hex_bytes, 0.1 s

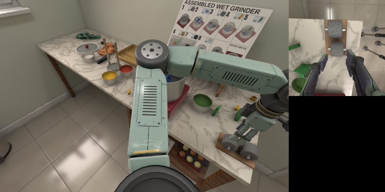R 369 454 232, 0 100 0, -60 0 -80, 50. Base. Camera 1348, 0 73 69, 100 0 0

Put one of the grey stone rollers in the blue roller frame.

800800800800800800963800800800
